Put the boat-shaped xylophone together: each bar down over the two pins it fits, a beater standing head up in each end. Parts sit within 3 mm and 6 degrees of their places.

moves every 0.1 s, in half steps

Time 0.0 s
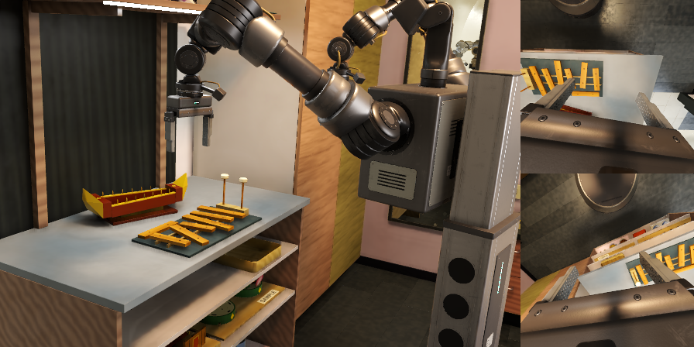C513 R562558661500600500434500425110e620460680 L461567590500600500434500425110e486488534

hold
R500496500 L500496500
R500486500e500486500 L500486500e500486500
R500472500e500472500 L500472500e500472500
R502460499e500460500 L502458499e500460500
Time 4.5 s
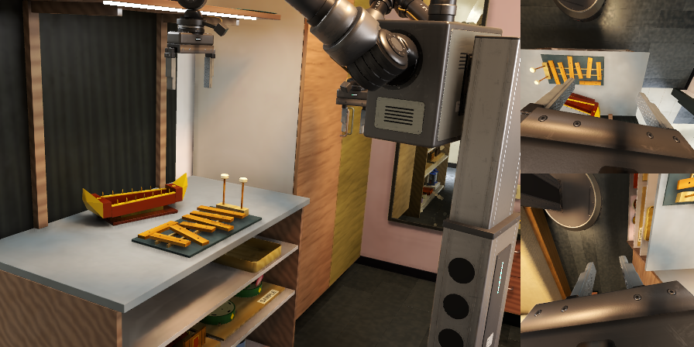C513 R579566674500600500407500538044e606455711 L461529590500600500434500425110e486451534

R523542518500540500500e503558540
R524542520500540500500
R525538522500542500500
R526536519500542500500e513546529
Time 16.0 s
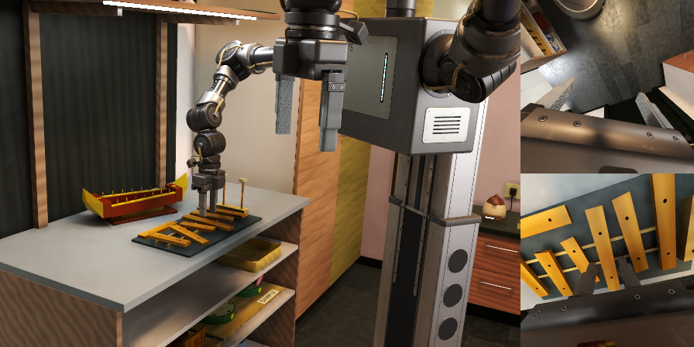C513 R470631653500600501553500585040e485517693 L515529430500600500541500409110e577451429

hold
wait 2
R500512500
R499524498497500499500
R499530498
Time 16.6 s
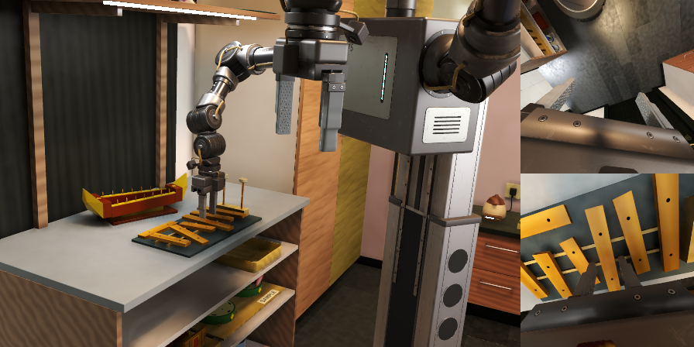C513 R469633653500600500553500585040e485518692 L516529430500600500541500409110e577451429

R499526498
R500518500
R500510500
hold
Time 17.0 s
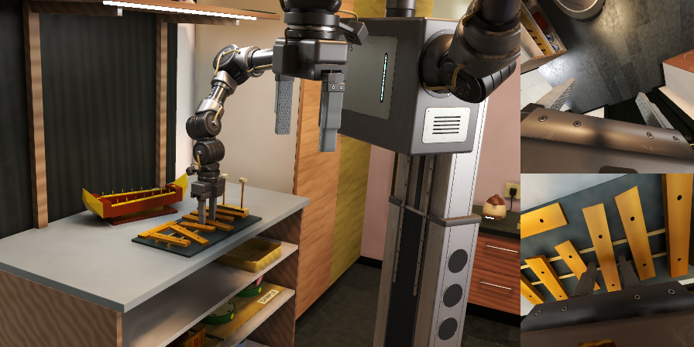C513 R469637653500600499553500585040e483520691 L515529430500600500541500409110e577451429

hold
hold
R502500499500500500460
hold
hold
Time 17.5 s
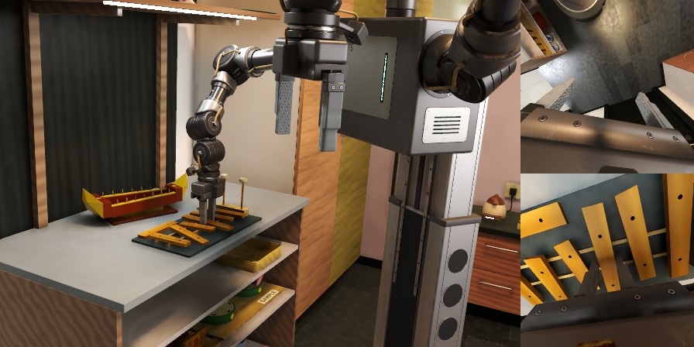C513 R469637653500600499553500585030e483520691 L515529430500600500541500409110e577451429

hold
R500488500
R498468501
R484446494
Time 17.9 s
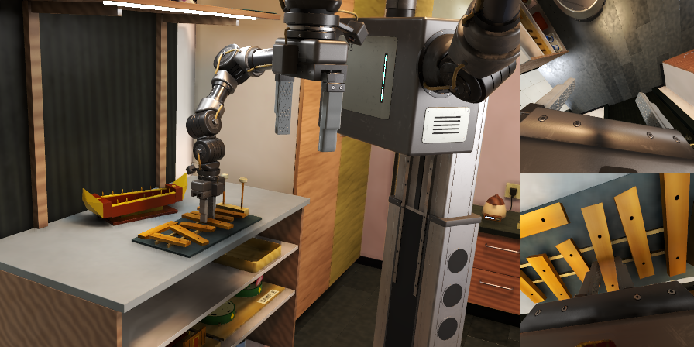C513 R469635653500600499553500585027e484519692 L515529430500600500541500409110e577451429

R457434481
R430434470
R412442461
R401450457e450484453
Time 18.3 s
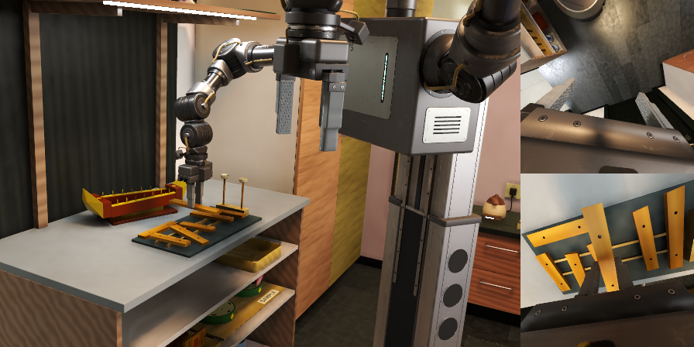C513 R457622648500600499553501585027e481515690 L516529430500600500541500409110e577451429

R401454457e447482446
R413458462e453482449
R435466472e465486459
R458478483
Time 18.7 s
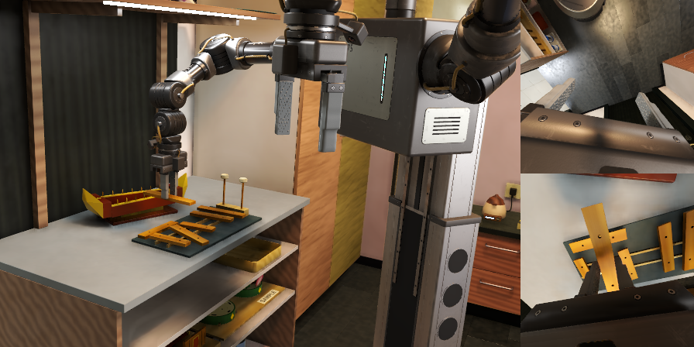C513 R440614640501600499553500585027e472511680 L515530430500600500541500409110e577451429

R480490492
R495498498501500502500
R500500500
hold
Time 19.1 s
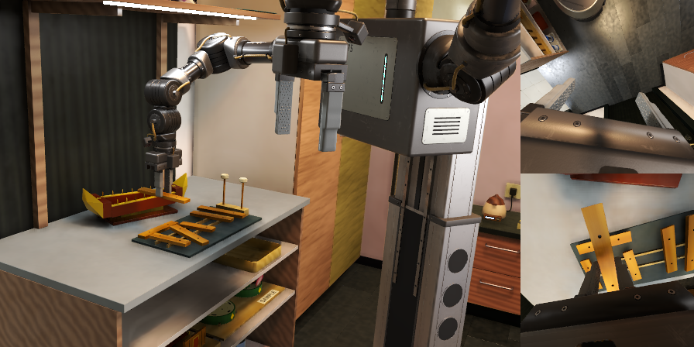C513 R438613639500600500553500585027e471511679 L515529430500600500541500409110e577451429

hold
B508500495
B522500486
B538499476
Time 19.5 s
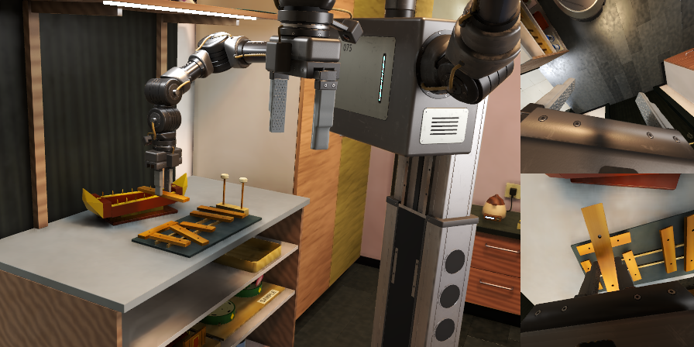C513 R437612641499600500555501584027e469511679 L511529430499600500539500408110e571451427

R491506500 B549499469
L483506498 B556498466
B557498464
B554498465
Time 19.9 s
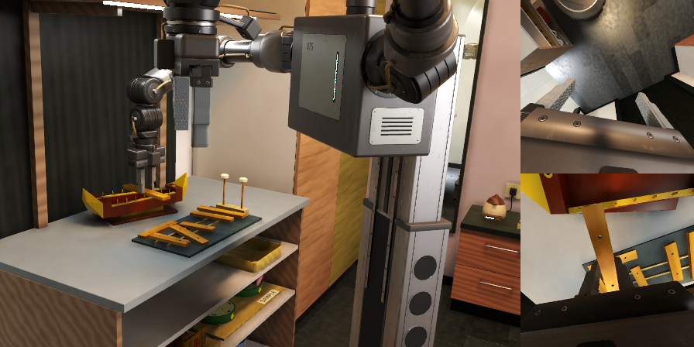C513 R422613648500600500563500578027e460511683 L473530430500600500529500404110e535451422

B545499472
B533499480
B518500489
R505496496 L510496500 B505500491
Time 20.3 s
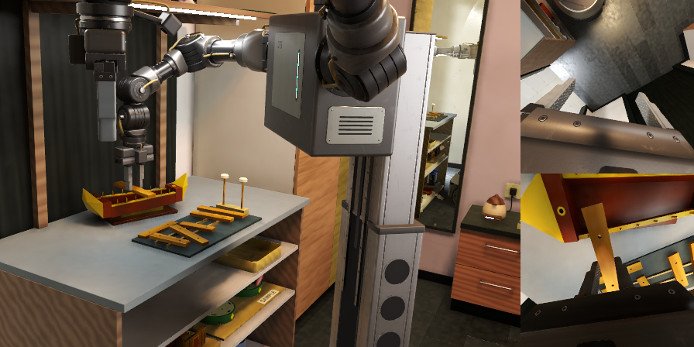C513 R413613653500600500568500574027e454511686 L450530432501600500523500403110e511451420

L514494499 B499500480
R507494502 L511496502 B499500463
R502500506 L498500504 B499500456
B500500464
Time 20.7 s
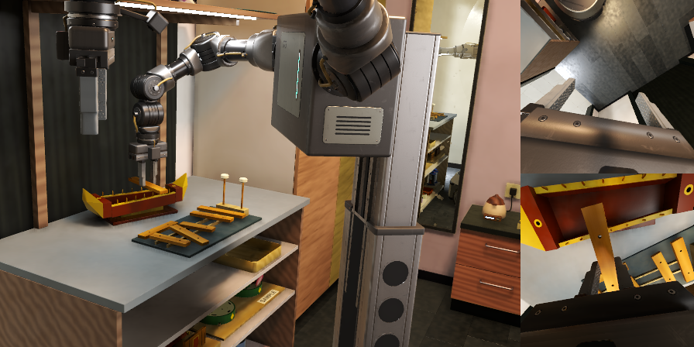C513 R424612664499600500574500567027e466511694 L442529441500600500515501401110e501451424

R496504501 B500500482
R499498496 L504500493
hold
hold
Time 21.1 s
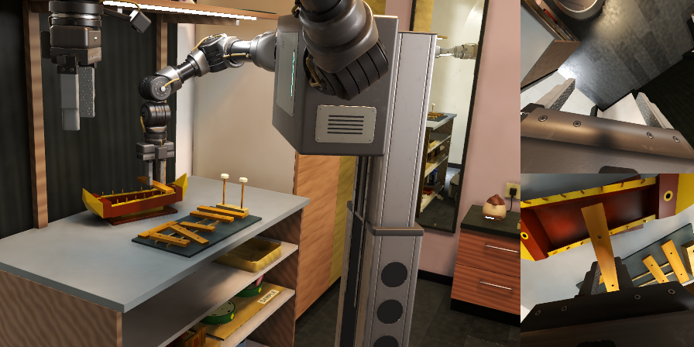C513 R426613668500600500576500565027e470511696 L438529445500600500511500401110e496451426

R500500500
hold
hold
hold
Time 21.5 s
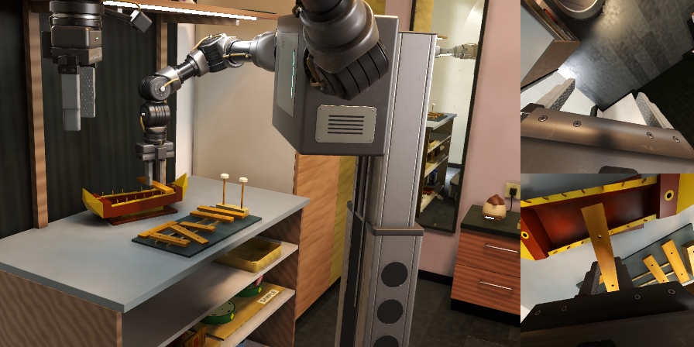C513 R426613668500600500576500565027e470511696 L438529445500600500511500401110e496451426

L503500497
hold
hold
R480504499
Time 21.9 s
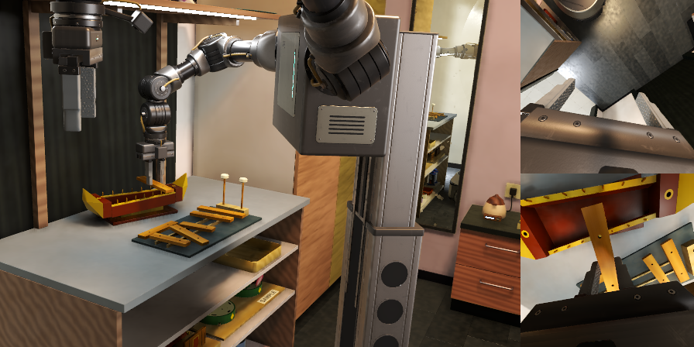C513 R426613668500600500576500565027e470511696 L438529445500600500511500401110e496451426

R459506497
R431508491
R410512489
R396514486500498500500
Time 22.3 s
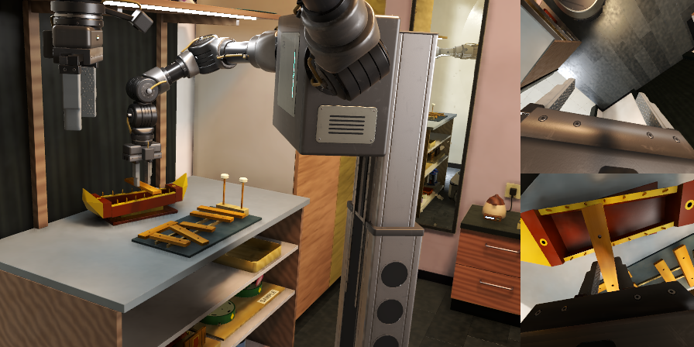C513 R414615667500600500576500565027e461513689 L438529445500600500511500401110e496451426

R393514489
R405514490501498501500
R427514492
R453516494
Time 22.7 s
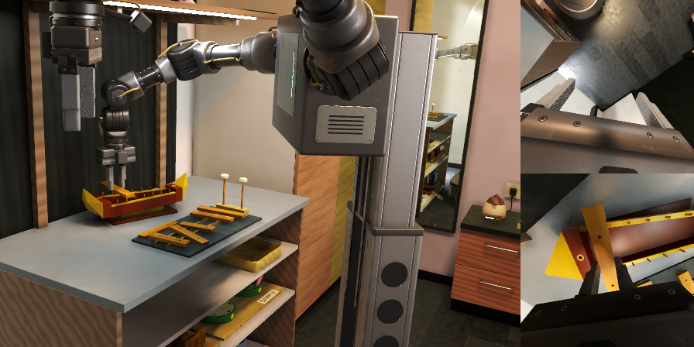C513 R396618665500600500575500566027e448517673 L438529445500600500511500401110e496451426

R476516498
R493512501
R499504501
hold
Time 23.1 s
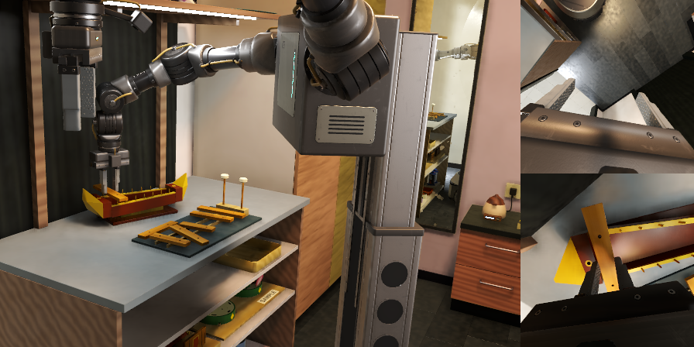C513 R392620665500600500575500566027e446519669 L438529445500600500511500401110e496451426

hold
hold
hold
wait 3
R500506500499500499500
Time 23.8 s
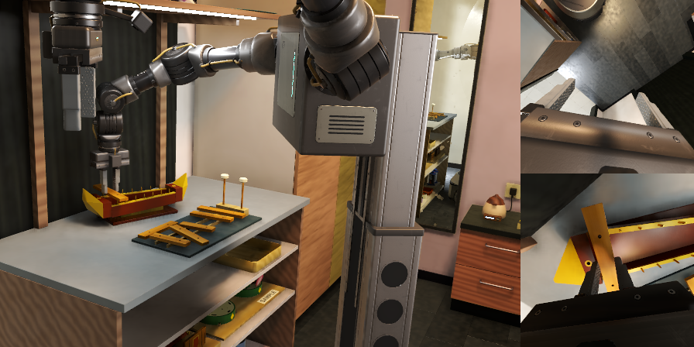C513 R392620665500600500575500566027e446519669 L438529445500600500511500401110e496451426

R500512500
R500516500
R500516500
R500510500
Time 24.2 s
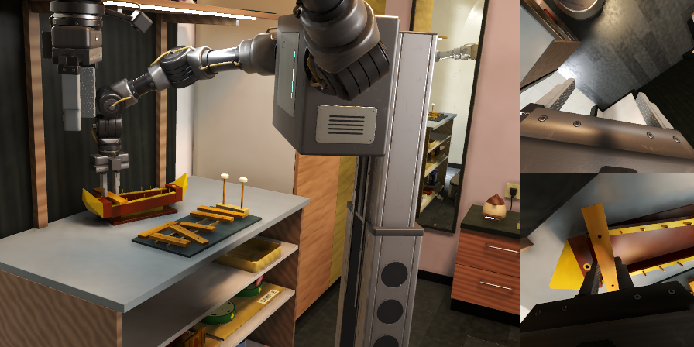C513 R392623665501600499575500566027e445522667 L438529445500600500511500401110e496451426

hold
R500500500
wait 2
R500500500500500500510
hold
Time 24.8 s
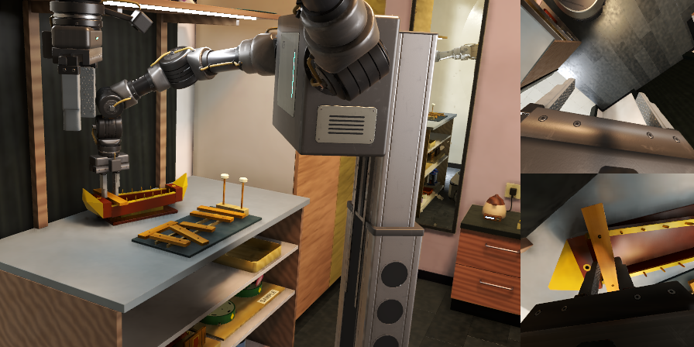C513 R392624665501600499575500566028e445522667 L438529445500600500511500401110e496451426

hold
hold
R503490497500502500500
R507474496500506500500
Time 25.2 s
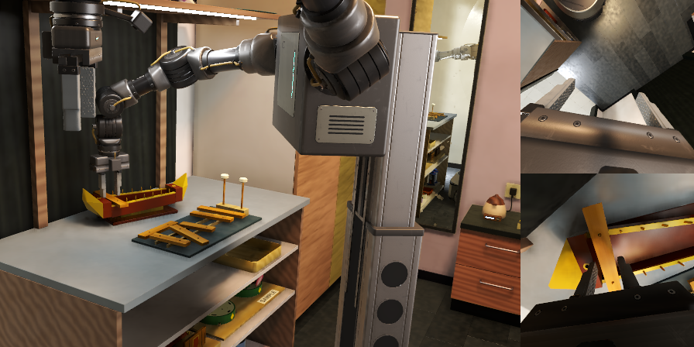C513 R393623664501600499576500565037e445522667 L438529445500600500511500401110e496451426

R517468489500516500504
R532476481500528500500e520476536
R543488476500534500500
R546494473500538500500
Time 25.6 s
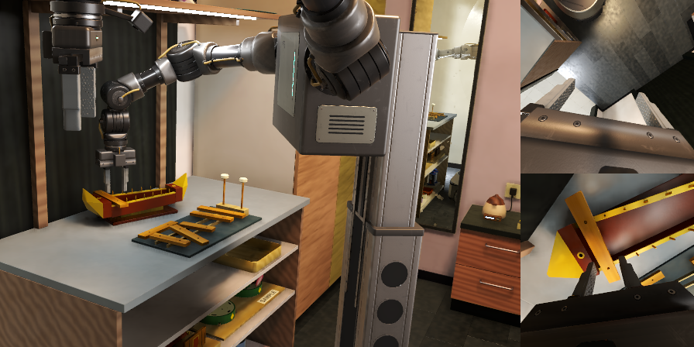C513 R399618661500600500587500550041e449517674 L438529445500600500511500401110e496451426

R546498470500538500500
R546498470499538499500
R546498470499540499500
R547500472500540500500
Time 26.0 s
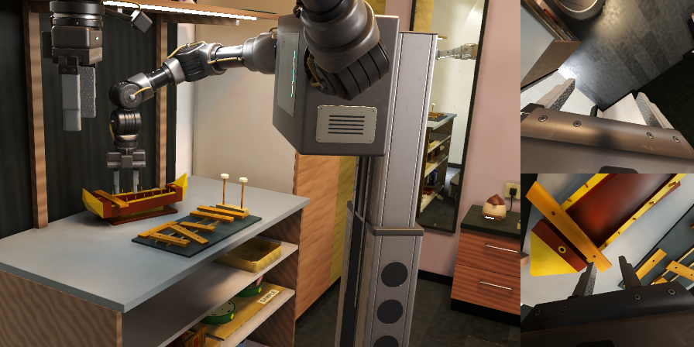C513 R408618655500600499597500525041e454518680 L438529445500600500511500401110e496451426

R547502472500538500500
R546504473500538500500
R547508472499540499500
R547514472499540499500
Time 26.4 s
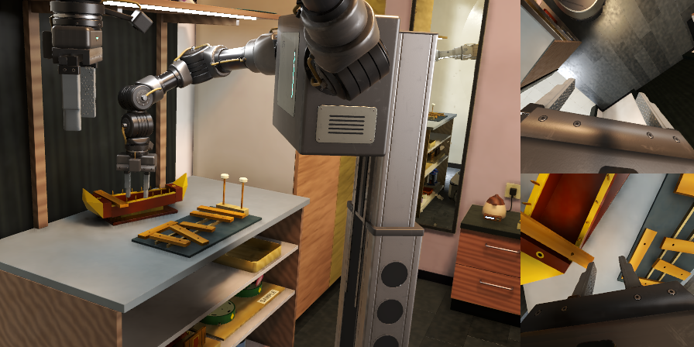C513 R417619649500600500600500498041e457520684 L438529445500600500511500401110e496451426

R545520472500540500500
R546526470500538500500
R546530470500538500500
R547534472499538499500
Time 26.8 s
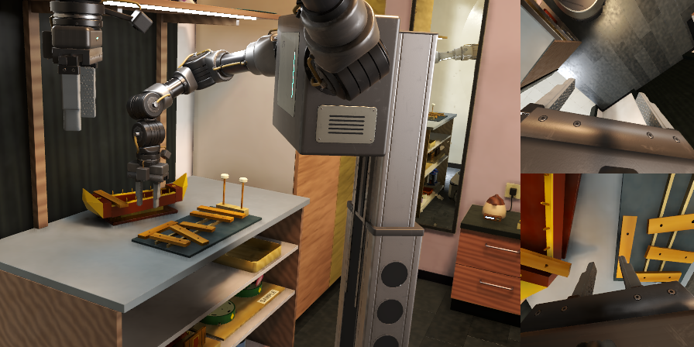C513 R427624643500600500596500472041e460524685 L438529445500600500511500401110e496451426

R543536473499538499500e502520496
R539534477500534500500e500518494
R529530481500526500500e502518496
R520528486500516500500e502522493
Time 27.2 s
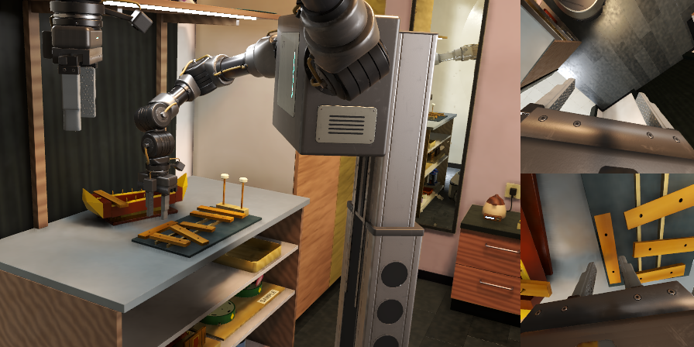C513 R434631639500600500588500452041e460529684 L438529445500600500511500401110e496451426

R510522493
R504512499500502500500
hold
hold
hold
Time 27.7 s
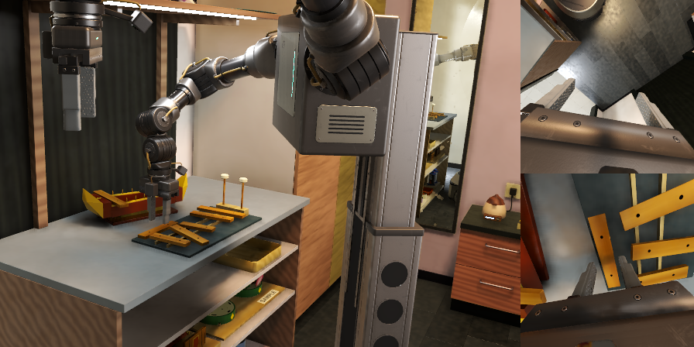C513 R434633639500600500587500450041e460531683 L438529445500600500511500401110e496451426

hold
R500512500
R499524499
R500530500
R500526500
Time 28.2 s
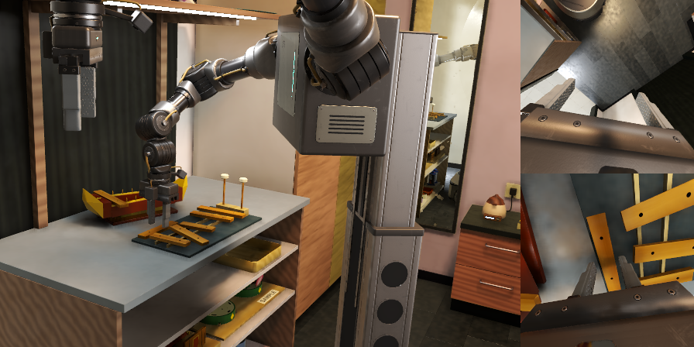C513 R434637639500600500587500450041e460533682 L438529445500600500511500401110e496451426

R500518500
R500510500500502500500
hold
hold
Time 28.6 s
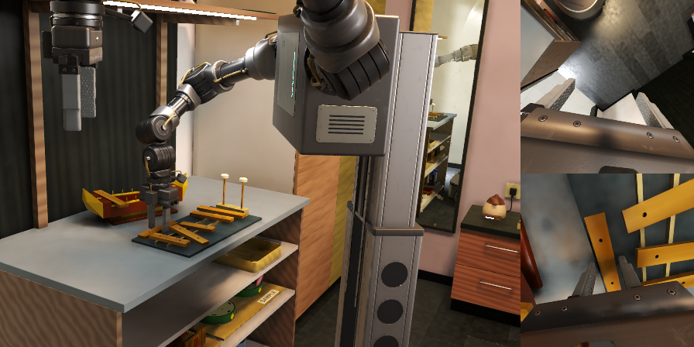C513 R434640639500600500586500450041e460535681 L438529445500600500511500401110e496451426

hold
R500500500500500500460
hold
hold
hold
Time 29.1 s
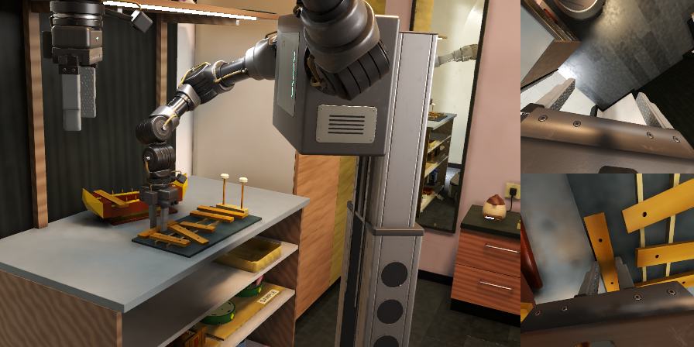C513 R434640638500600500586500450027e460535681 L438529445500600500511500401110e496451426

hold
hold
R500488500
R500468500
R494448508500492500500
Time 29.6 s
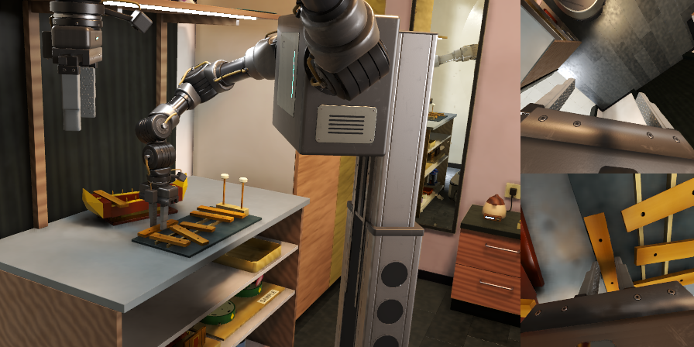C513 R434637638500600500586500449027e460533682 L438529445500600500511500401110e496451426

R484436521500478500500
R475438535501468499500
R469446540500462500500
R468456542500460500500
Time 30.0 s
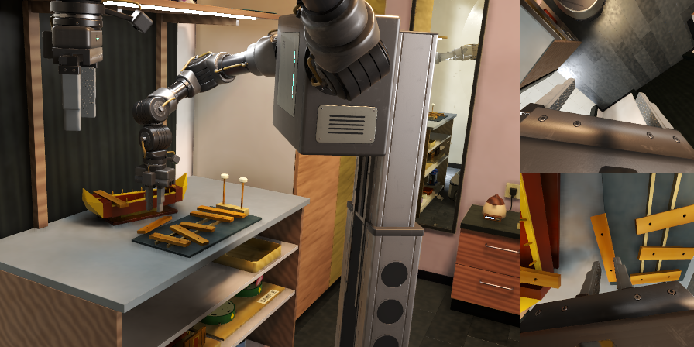C513 R430625644500600500594500467017e461525686 L438529445500600500511500401110e496451426

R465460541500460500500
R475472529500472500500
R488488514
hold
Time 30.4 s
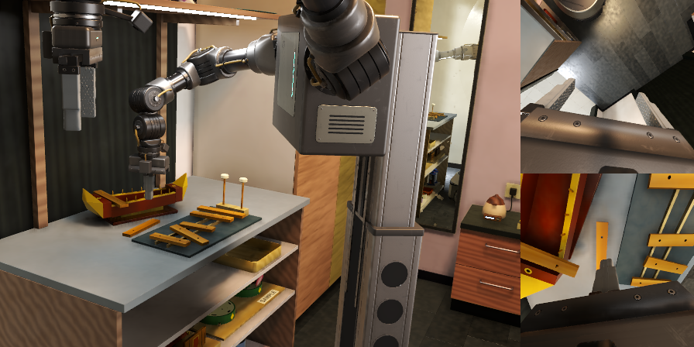C513 R425620650500600500599500486000e462521688 L438529445500600500511500401110e496451426

hold
R496510498500506500500
R492522497500514500540
R486538494500524500540
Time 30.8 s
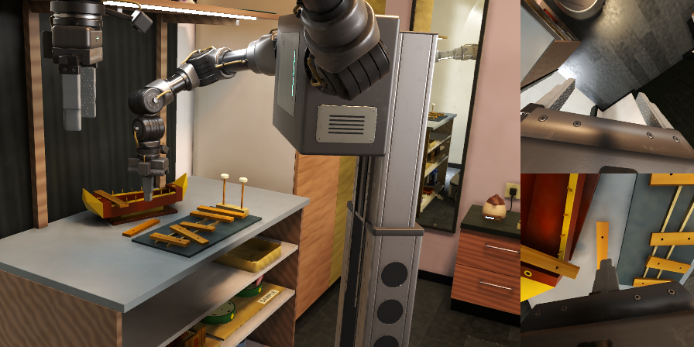C513 R424622650500600500598500482002e462523687 L438529445500600500511500401110e496451426

R482550490500530500539
R482552490500532500500
R485548492500526500500
R490538495501518501500
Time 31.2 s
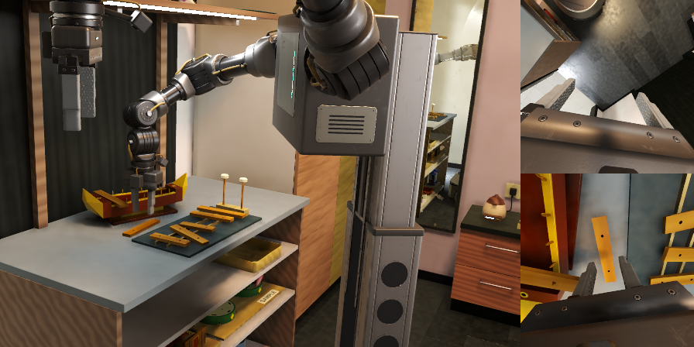C513 R421631648500600499593500463041e459529682 L438529445500600500511500401110e496451426

R496530498501510501500
R499516499
hold
R500500500500500500500
R500500500
hold
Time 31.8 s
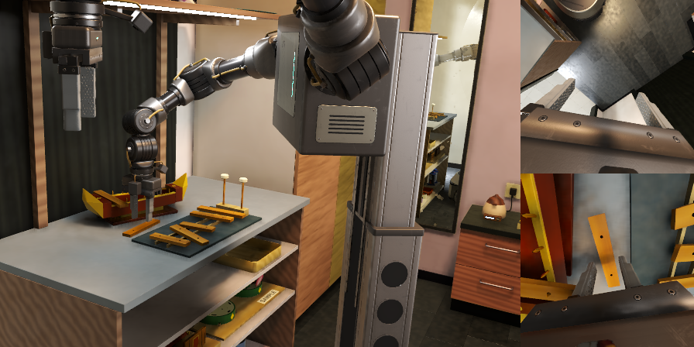C513 R420636648500600500591500459041e458532681 L438529445500600500511500401110e496451426

hold
R500512500
R500526500
R500532500
R500526500
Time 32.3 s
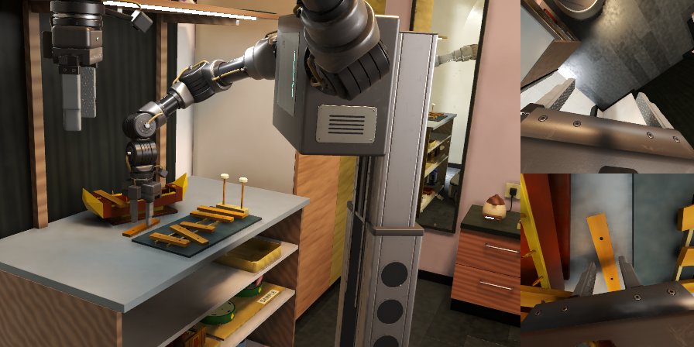C513 R420640648500600500591500459041e458534679 L438529445500600500511500401110e496451426

R500516500
R500510500
hold
hold
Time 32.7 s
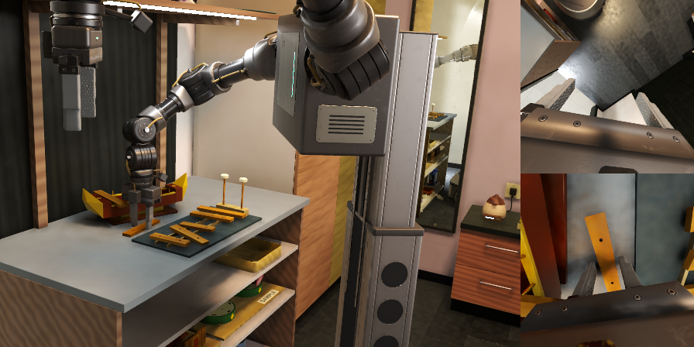C513 R420642648500600500591500459041e458536678 L438529445500600500511500401110e496451426

hold
R500500500500500500460
hold
hold
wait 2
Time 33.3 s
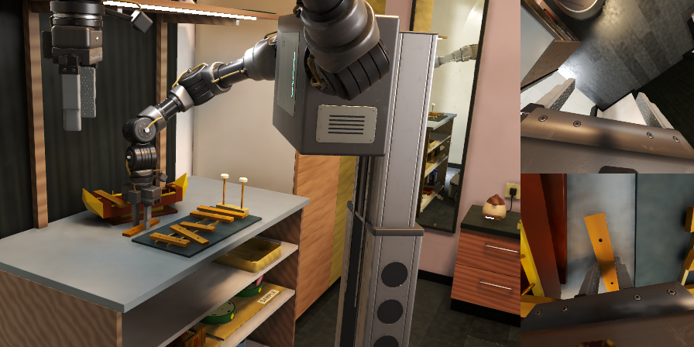C513 R420642648500600500591500459027e458536678 L438529445500600500511500401110e496451426

hold
R501488501
R501470501
R499442501500498500500
R496414504500494500500e499444523
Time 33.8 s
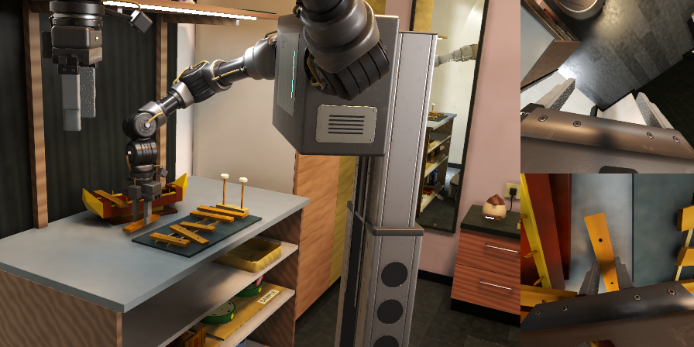C513 R420637648500600500591500459027e458533681 L438529445500600500511500401110e496451426

R493402513500486500500e502438526
R488412522499474499500
R484436529499464499500
R481462532500462500500
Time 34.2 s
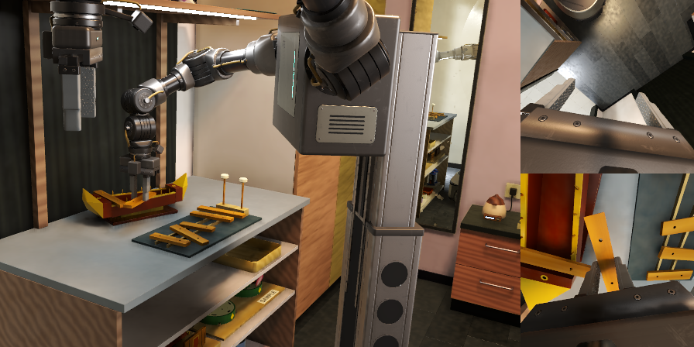C513 R418620652500600499597500474027e459522685 L438529445500600500511500401110e496451426

R482480533500462500500
R482488533500462500500
R482490533500460500500
R482496533501460501500
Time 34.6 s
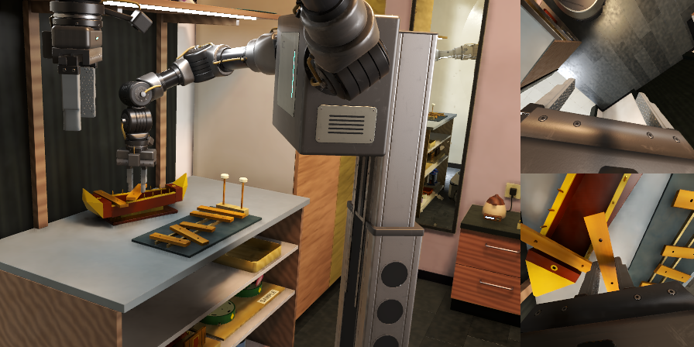C513 R415617658500600499600500497027e460519686 L438529445500600500511500401110e496451426

R481500532501462501500
R481500532501462501500
R481500532500462500500
R484500532500460500500
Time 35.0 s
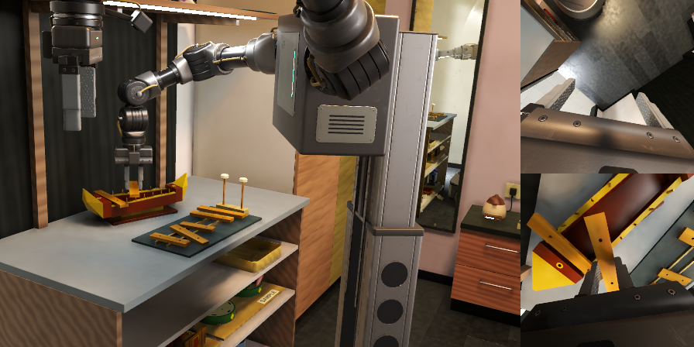C513 R410617665500600500596500527027e459518686 L438529445500600500511500401110e496451426

R484502532500462500500
R484502532501462501500
R481502532501462501500
R482502531501462501500
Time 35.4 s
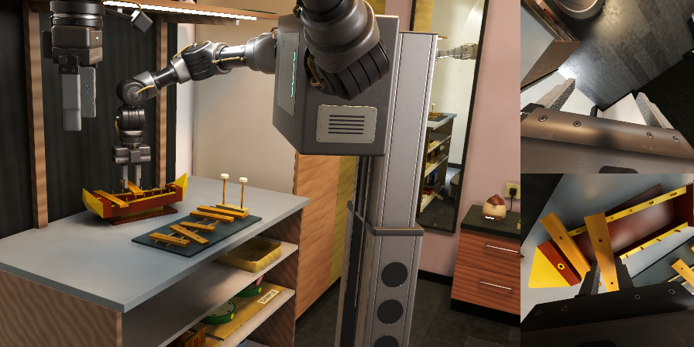C513 R407617671500600500585500552027e458517685 L438529445500600500511500401110e496451426

R487508527500468500500
R491516520500478500500e490502490
R495516510500488500500e492504491
Re496498496
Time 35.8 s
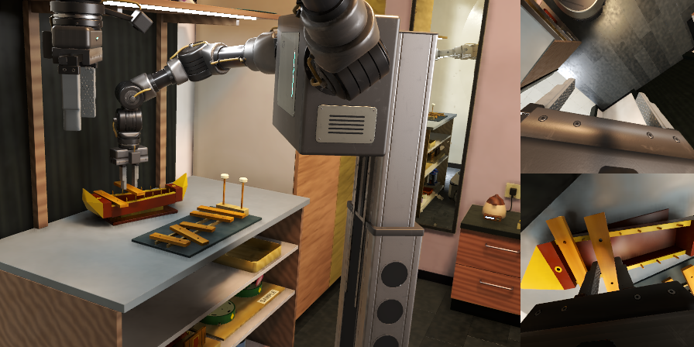C513 R405620675500600500576500566027e456518683 L438529445500600500511500401110e496451426

hold
R500498500
hold
hold
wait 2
